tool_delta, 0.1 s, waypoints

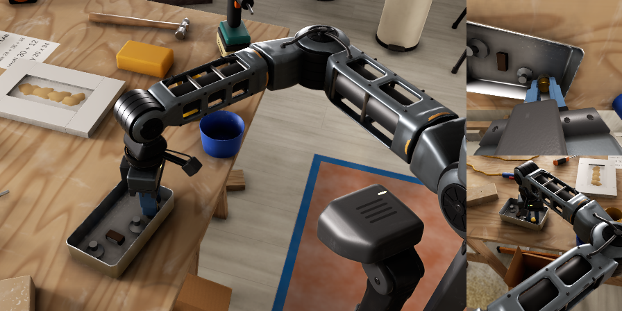R -126 794 653, 1 100 0, 9 0 100, 22. Camera 1690, 3 71 71, 100 -4 0

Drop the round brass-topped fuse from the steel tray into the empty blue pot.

R500499489499499500490
